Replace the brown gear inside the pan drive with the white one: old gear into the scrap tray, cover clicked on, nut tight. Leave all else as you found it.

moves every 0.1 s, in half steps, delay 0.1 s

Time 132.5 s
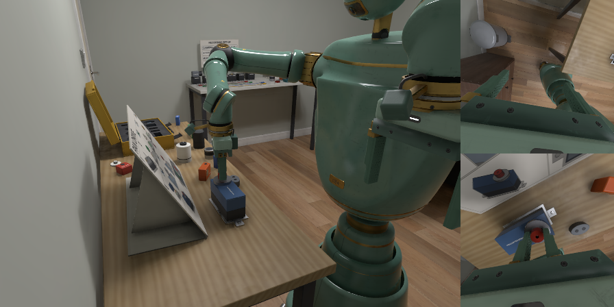C522 R493595443500600500477500597025e495518512 L559552339500600500463499593110e630486325

R502500500500434500500
R502500500500476500500
hold
hold
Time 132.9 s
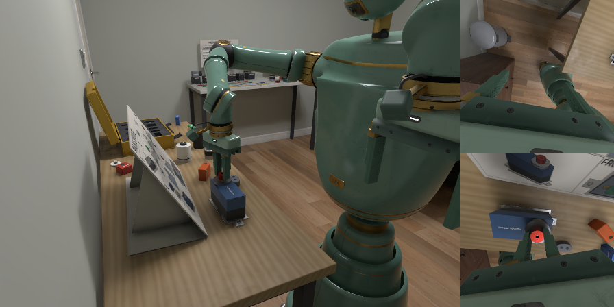C522 R493595443500600500433500574025e495515511 L559552339500600500463499593110e630486325

R502500500500502500510
R502500500500510500500
R500500500500548500500
R498500500500588500500
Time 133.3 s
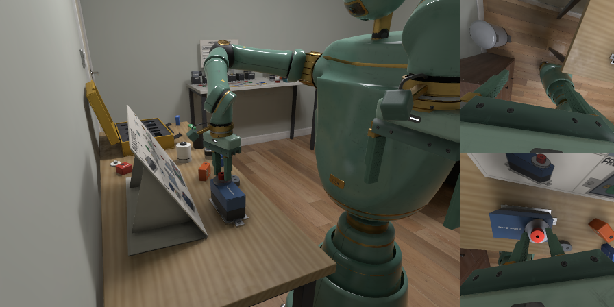C522 R494596443500600500435500576035e495516511 L560552339500600500463499593110e630486325

R500500500500608500500
R500500502500610500500
R500498500500610500500
R500498500500612500500
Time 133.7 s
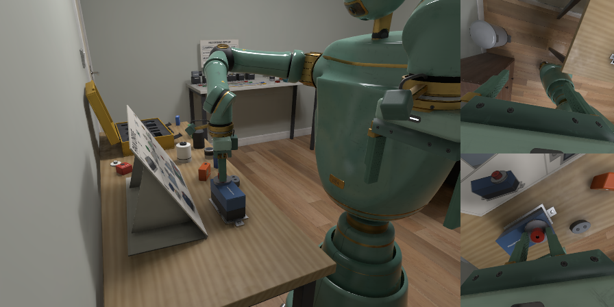C522 R493596443500600500502500600035e495519512 L560552339500600500463499593110e630486325

R500498500500612500500
R502500500500612500500
R502500500500610500500
R500500502500610500500
